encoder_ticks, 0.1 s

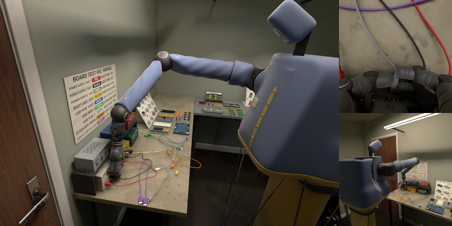R joints 98 14 -127 85 -52 10 74, 837 -18 26, 2 7 -100, 2 100 7, 3, tips 0 -15 159, 15 9 159, -15 12 160. Torso joints 796. Base. Camera 531 771 739, 4 -92 -38, -100 -6 5
3162,2208,602,3015,1461,2164,2887,3,0,-15,159,15,9,159,-15,12,160,796,0,0,2048

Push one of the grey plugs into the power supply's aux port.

3163,2208,602,3015,1461,2164,2887,8,0,-19,159,15,17,160,-15,17,160,796,0,0,2048
